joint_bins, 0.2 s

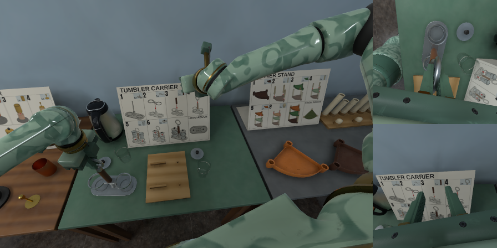R joints 113 48 -124 123 50 -76 -57, 547 -225 1143, 83 -4 -55, -5 -100 0, 40. L joints 65 34 -75 97 102 -111 -20, 458 160 976, 1 0 -100, 91 -42 1, 7. Torso joints 429. Base. Camera 109 -30 1464, 61 -25 -75, -38 -92 0

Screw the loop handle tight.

128 128 128 128 128 128 128 93 127 128 131 128 130 124 85 0 128 128 128 128
